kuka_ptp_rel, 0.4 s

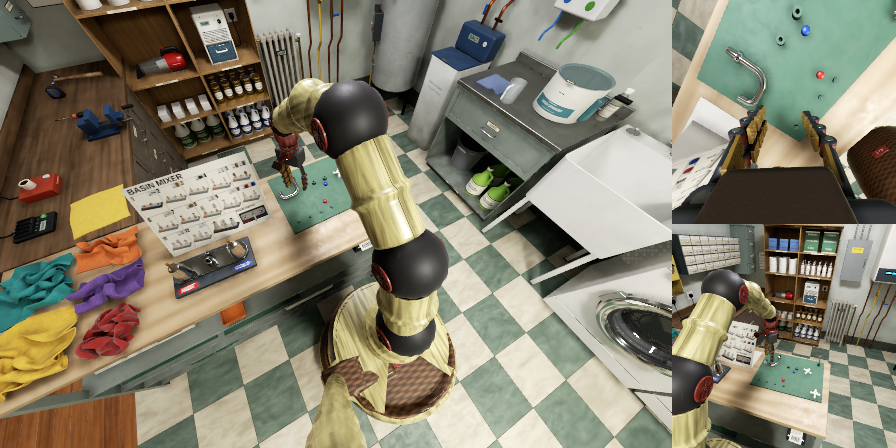R joints -8 20 26 81 1 53 52, 652 88 157, -1 1 -100, -71 -71 0, 58. Torso joints 245. Base. Camera 41 168 860, 46 -19 -87, -38 -93 0

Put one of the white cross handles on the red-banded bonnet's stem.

PTP_REL {A1 9.04, A2 7.31, A3 -1.57, A4 -7.01, A5 0.28, A6 1.31, A7 -1.74}
GRIP(57.4)
